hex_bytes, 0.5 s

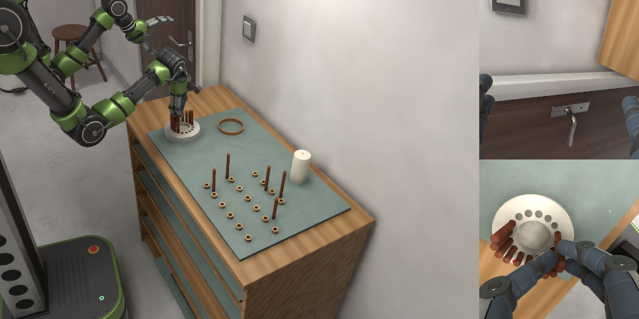R -168 830 1282, -4 100 -4, -32 -5 -94, 2, tips 0 -10 146, 12 7 146, -12 11 148. L -255 664 1554, 77 38 52, -31 93 -22, 126, tips 0 75 145, 12 -74 147, -12 -74 147. Base. Camera 1825, 4 63 78, 100 -6 0

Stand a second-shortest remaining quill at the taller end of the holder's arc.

7FA7FC85E800800800F498007BD80D800825800800867815800800800800800800000800800800800800800800800800800800800
